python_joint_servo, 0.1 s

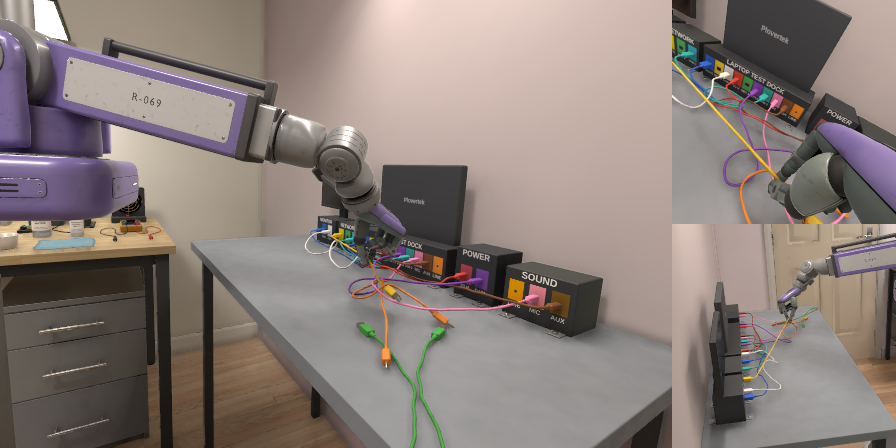R joints 26 78 10 38 -59 -48, 579 -119 86, -5 24 -97, 98 21 1, 0, tips 18 42 122, 17 52 120, 6 33 77, -8 28 66, -17 31 57. Torso joints 682. Base. Camera 284 -716 248, 35 93 -14, 94 -34 5
arm.servo_j([0.446, 1.353, 0.010, 0.662, -1.026, -0.836])
arm.gripper.move(0.000)
arm.move_thumb(0.018, 0.042, 0.122)
arm.move_index(0.017, 0.052, 0.120)
arm.move_middle(0.006, 0.033, 0.077)
arm.move_ring(-0.008, 0.028, 0.066)
arm.move_little(-0.017, 0.031, 0.057)
torso.move(0.682)
base.move(0.000, 0.000, 0.000)

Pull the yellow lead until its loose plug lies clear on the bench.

arm.servo_j([0.460, 1.379, 0.005, 0.667, -1.086, -0.875])
arm.move_thumb(0.017, 0.056, 0.116)
arm.move_index(0.020, 0.038, 0.114)
arm.move_middle(0.007, 0.032, 0.073)
arm.move_ring(-0.008, 0.028, 0.064)
arm.move_little(-0.016, 0.031, 0.058)
